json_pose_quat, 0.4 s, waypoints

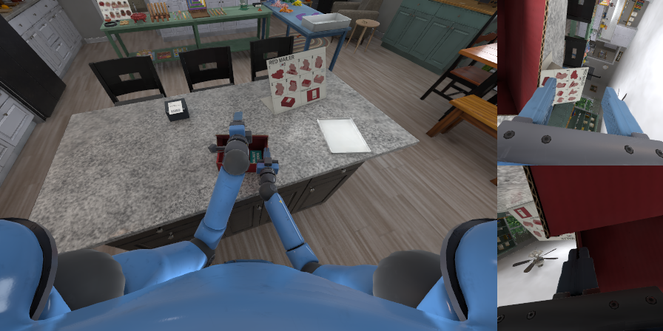R 619 -86 1138, 100 -4 -7, 4 100 2, 2. L 600 35 1327, 98 -1 -21, 21 7 98, 64. Base. Head 0 55. Camera 102 0 1758, 57 0 -82, 0 -100 0
{"right": {"position": [0.619, -0.086, 1.138], "rotation": [0.682, 0.020, 0.731, -0.006], "gripper": 0.002}, "left": {"position": [0.600, 0.035, 1.327], "rotation": [0.462, 0.532, 0.566, 0.429], "gripper": 0.064}, "base": [0.000, 0.000, 0.000], "head": [0.001, 0.961]}

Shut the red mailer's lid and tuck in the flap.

{"right": {"rotation": [0.682, 0.021, 0.731, -0.004], "gripper": 0.000}, "left": {"position": [0.612, 0.031, 1.330], "rotation": [0.447, 0.551, 0.548, 0.442]}}
